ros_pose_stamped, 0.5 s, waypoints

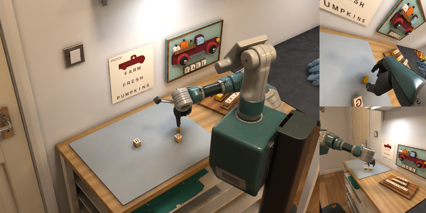R 474 -256 71, 0 -1 -100, 52 -85 1, 22, tips 14 21 124, 15 73 125, 6 44 74, -10 40 66, -21 39 59. Base. Camera -325 937 1220, 48 -64 -60, -80 -61 0
pose: {position: {x: 0.4743, y: -0.2561, z: 0.0709}, orientation: {x: 0.962, y: 0.272, z: -0.001, w: 0.006}}
gripper: {position: 0.0223}
thumb: {thumb_x: 0.0144, thumb_y: 0.0210, thumb_z: 0.1241}
index: {index_x: 0.0151, index_y: 0.0729, index_z: 0.1253}
middle: {middle_x: 0.0065, middle_y: 0.0437, middle_z: 0.0738}
ring: {ring_x: -0.0100, ring_y: 0.0401, ring_z: 0.0659}
little: {little_x: -0.0214, little_y: 0.0389, little_z: 0.0592}
base: {forward: 0.0000, left: 0.0000, turn_left: 0.000}

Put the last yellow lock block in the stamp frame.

pose: {position: {x: 0.4753, y: -0.2548, z: 0.0524}, orientation: {x: 0.964, y: 0.267, z: -0.001, w: 0.008}}
gripper: {position: 0.0227}
thumb: {thumb_x: 0.0146, thumb_y: 0.0205, thumb_z: 0.1241}
index: {index_x: 0.0150, index_y: 0.0719, index_z: 0.1252}
middle: {middle_x: 0.0065, middle_y: 0.0438, middle_z: 0.0739}
ring: {ring_x: -0.0100, ring_y: 0.0400, ring_z: 0.0659}
little: {little_x: -0.0211, little_y: 0.0389, little_z: 0.0593}
